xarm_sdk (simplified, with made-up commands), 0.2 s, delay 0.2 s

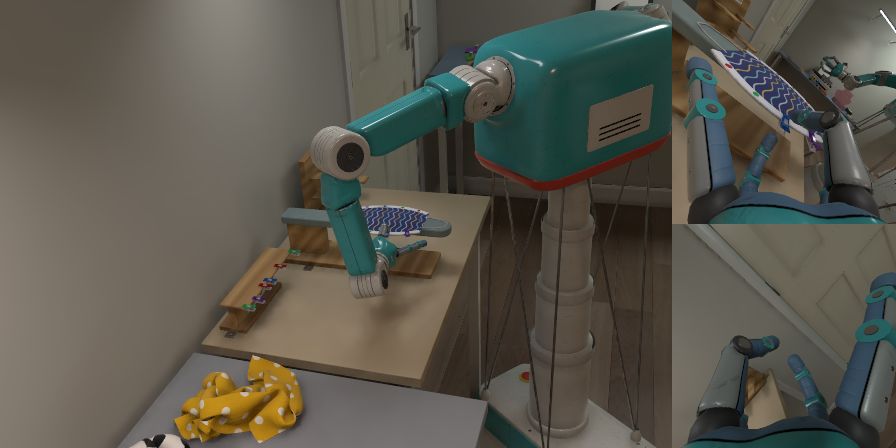R 523 -161 246, 94 34 -9, -9 -3 -100, 18, tips 0 -16 123, 96 0 108, 0 16 123, -92 0 112. L 155 432 128, 72 -68 -8, 0 -12 99, 26, tips 0 20 123, 89 0 115, 0 -20 122, -90 0 114. Base. Camera -1120 1215 988, 78 -40 -48, -50 -86 -10
right.set_servo_cartesian([522.9, -160.6, 246.3, -95.4, 0.0, -70.3])
right.set_gripper_position(124)
right.move_thumb(0.0, -16.2, 123.1)
right.move_index(96.2, 0.0, 108.3)
right.move_middle(0.0, 15.6, 122.8)
right.move_ring(-92.1, 0.0, 112.1)
left.set_servo_cartesian([154.9, 431.5, 127.8, 94.7, -5.0, 46.2])
left.set_gripper_position(177)
left.move_thumb(0.0, 20.1, 122.8)
left.move_index(88.9, 0.0, 114.8)
left.move_middle(0.0, -19.6, 122.2)
left.move_ring(-89.8, 0.0, 114.1)
base.move(0.0, 0.0, 0.0)

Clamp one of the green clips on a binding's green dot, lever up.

right.set_gripper_position(127)
right.move_thumb(0.0, -16.3, 123.1)
right.move_index(96.1, 0.0, 108.4)
right.move_middle(0.0, 16.1, 123.0)
right.move_ring(-96.0, 0.0, 108.2)
left.set_servo_cartesian([146.7, 439.1, 127.6, 94.8, -5.0, 46.2])
left.set_gripper_position(186)
left.move_thumb(0.0, 21.0, 122.9)
left.move_index(93.0, 0.0, 111.0)
left.move_middle(0.0, -20.5, 123.2)
left.move_ring(-93.8, 0.0, 110.6)
